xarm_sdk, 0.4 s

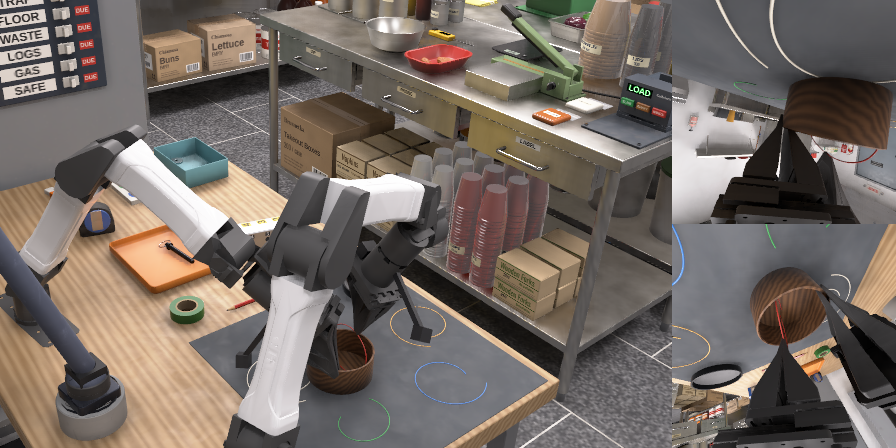R 372 -204 947, -21 47 -86, -96 6 27, 0. L 298 -216 909, 36 -72 -59, 88 47 -4, 4. Camera -391 -854 1715, 63 59 -50, 70 -72 3
right.set_servo_cartesian([372.1, -204.4, 947.2, 162.5, 26.0, -101.6])
right.set_gripper_position(0)
left.set_servo_cartesian([297.8, -215.7, 908.7, -176.2, 53.9, 121.1])
left.set_gripper_position(42)

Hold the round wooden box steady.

right.set_servo_cartesian([378.0, -196.2, 912.6, 166.9, 22.4, -98.6])
left.set_servo_cartesian([297.6, -215.5, 908.6, -176.2, 53.9, 121.1])
left.set_gripper_position(0)
